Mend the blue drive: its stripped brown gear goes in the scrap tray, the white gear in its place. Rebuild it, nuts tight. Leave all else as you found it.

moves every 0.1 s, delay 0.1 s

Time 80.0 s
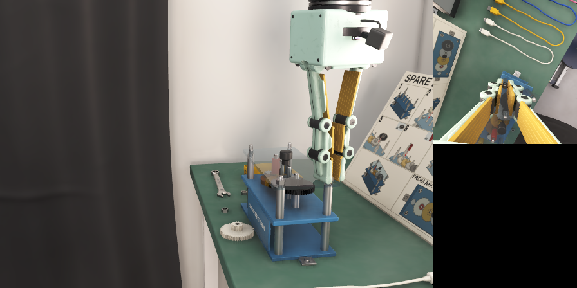C514 R548554426500600500420500440012e492385365

R500501500500459500500
R500501500500458500500
R500501500500458500500
R500501500499458500500
R500501500500459500500
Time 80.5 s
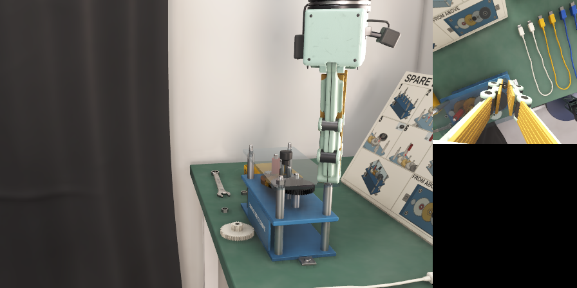C514 R548554426500600500482500402012e492385365

R500501500500459500500
R500501500500458500500
R500501500500458500500
R500501500500459500500
R500501500500459500500
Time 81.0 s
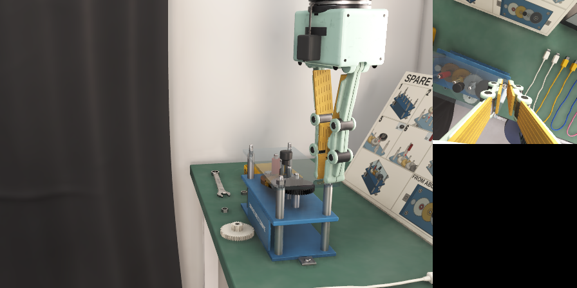C514 R548554426500600500554500416012e492385365

R500501500499458500500
R500501500499458500500
R500501500500459500500
R500501500501459500500
R500501500500458500500
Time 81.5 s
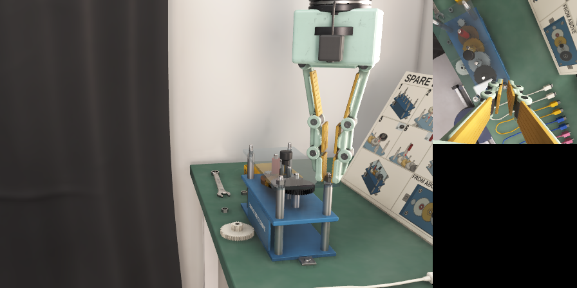C514 R548554426500600501597500476012e492385365

R500501500499459499500
R500501500499459499500
R500501500500458500500
R500501500500458501500
R500501500500458500500
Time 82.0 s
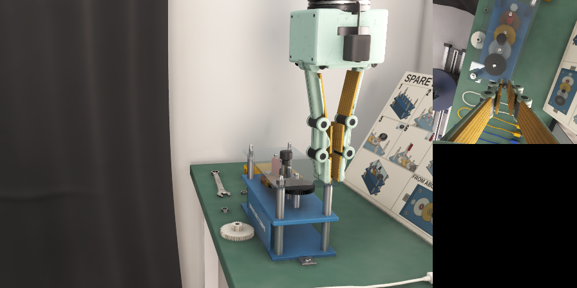C514 R548554426500600500587500549012e492385365

R500501500500459500500
R500501500500459500500
R500501500500458500500
R500501500500459500500
R500501500500459500500
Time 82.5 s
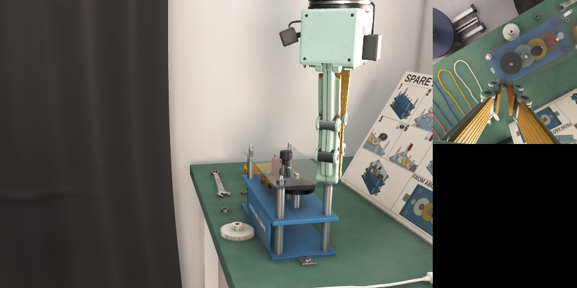C514 R548554426500600500530500595012e492385365

R500501500500459500500
R500501500500458500500
R500501500500458500500
R500501500500459500500
R500501500500464500510
